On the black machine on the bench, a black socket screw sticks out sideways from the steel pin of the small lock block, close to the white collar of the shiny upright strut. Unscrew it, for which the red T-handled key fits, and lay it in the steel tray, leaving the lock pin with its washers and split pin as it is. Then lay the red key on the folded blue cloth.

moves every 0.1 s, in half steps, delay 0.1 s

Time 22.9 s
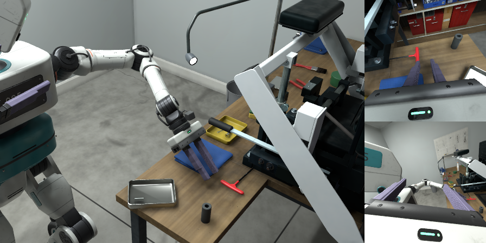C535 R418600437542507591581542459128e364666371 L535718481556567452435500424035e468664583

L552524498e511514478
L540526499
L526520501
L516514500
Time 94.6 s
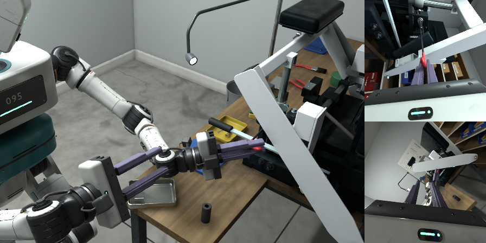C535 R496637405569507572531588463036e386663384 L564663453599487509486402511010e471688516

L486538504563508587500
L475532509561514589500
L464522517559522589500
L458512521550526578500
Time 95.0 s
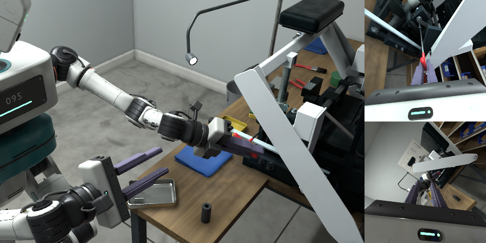C535 R496637405569507572531588463036e386663384 L561670455589544512545418465010e476675509

L466504518537522558500
L479502513525516537500
L493500509512508517500
L501502506
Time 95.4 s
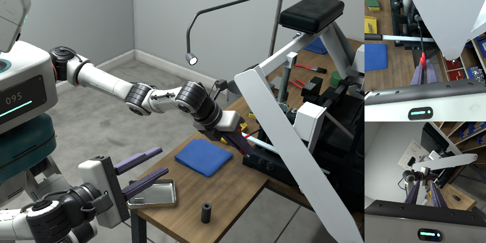C535 R496637405569507572531588463036e386663384 L554672458563576518567459437010e477658502

L503504506
L500504504
L499504504
hold
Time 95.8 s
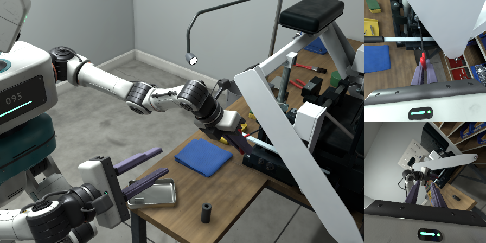C535 R496637405569507572531588463036e386663384 L554672459562576518566461436010e477658502

L500498502
L502492502
L500490502
L500494504
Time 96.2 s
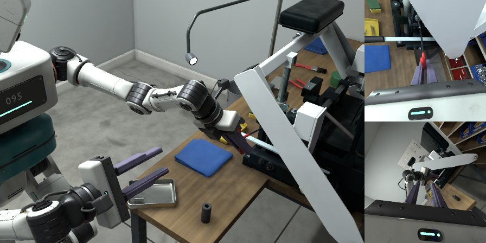C535 R496637405569507572531588463036e386663384 L554672459562577518566461436010e477658502

L500500504502496498500
L502506502504494498500
L508506499505490495500
L514508496507486493500
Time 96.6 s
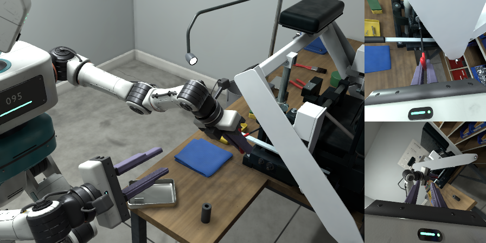C535 R496637405569507572531588463036e386663384 L554672460562576520567461437010e477658502

L516510496509484493500
L516510498509484493500
L516510498507486493500
L512508499505490493500
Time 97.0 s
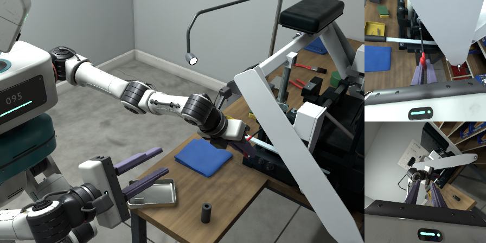C535 R496637405569507572531588463036e386663384 L558675459563571531572462442010e474653495

hold
hold
L502500502
hold
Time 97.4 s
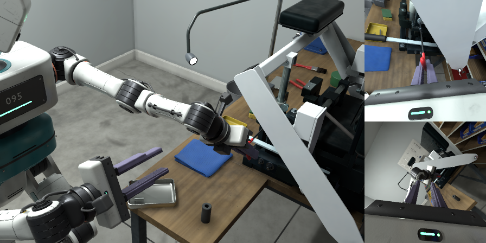C535 R496637405569507572531588463036e386663384 L559676459563569536574461444010e471650491

L504498500495500495500
L509496495486502482500
L513494492478502470500
L513492492476502467500
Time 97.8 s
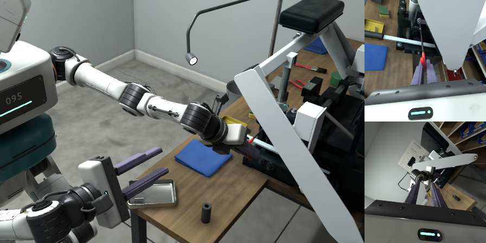C535 R496637405569507572531588463036e386663384 L560675458569565531569451447010e473655494

L513490490473502463500
L517482488461502448500
L519474488447502432500
L517466490440502423500
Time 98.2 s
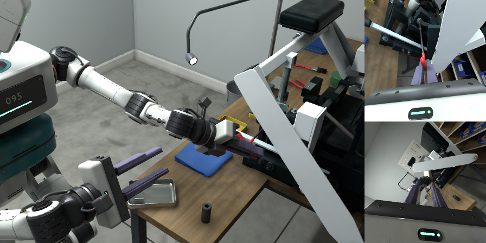C535 R496637405569507572531588463036e386663384 L563672456588545517548420463010e476670505

L513462492440500421500
L508460497438500421500
L500460502438500421500
L495462507438500423500e485520494
